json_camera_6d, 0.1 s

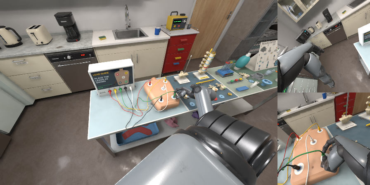R 274 23 753, -74 42 53, 25 -55 79, 0, tips 15 36 107, 25 58 110, 6 45 63, -14 43 56. L -515 -52 135, 0 68 74, 59 60 -55, 96, tips 17 13 122, 29 -106 123, 6 -107 125, -18 -107 121. Base. Head -36 47. Camera 662, 0 -68 -74
{"right": {"position": [0.274, 0.023, 0.753], "rotation": [-0.627, -0.719, -0.302, 0.252, -0.553, 0.794], "gripper": 0.000, "thumb": [0.015, 0.036, 0.107], "index": [0.025, 0.058, 0.110], "middle": [0.006, 0.045, 0.063], "ring": [-0.014, 0.043, 0.056]}, "left": {"position": [-0.515, -0.052, 0.135], "rotation": [0.811, -0.431, 0.396, 0.585, 0.597, -0.549], "gripper": 0.096, "thumb": [0.017, 0.013, 0.122], "index": [0.029, -0.106, 0.123], "middle": [0.006, -0.107, 0.125], "ring": [-0.018, -0.107, 0.121]}, "base": [0.000, 0.000, 0.000], "head": [-0.625, 0.828]}

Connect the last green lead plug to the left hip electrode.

{"right": {"position": [0.274, 0.028, 0.757], "rotation": [-0.626, -0.719, -0.301, 0.252, -0.552, 0.795], "gripper": 0.000, "thumb": [0.021, 0.059, 0.093], "index": [0.023, 0.036, 0.093], "middle": [0.006, 0.045, 0.063], "ring": [-0.014, 0.043, 0.056]}, "left": {"position": [-0.514, -0.053, 0.136], "rotation": [0.811, -0.431, 0.396, 0.585, 0.597, -0.549], "gripper": 0.096, "thumb": [0.017, 0.013, 0.122], "index": [0.029, -0.106, 0.123], "middle": [0.006, -0.107, 0.125], "ring": [-0.018, -0.107, 0.121]}, "base": [0.000, 0.000, 0.000], "head": [-0.624, 0.828]}
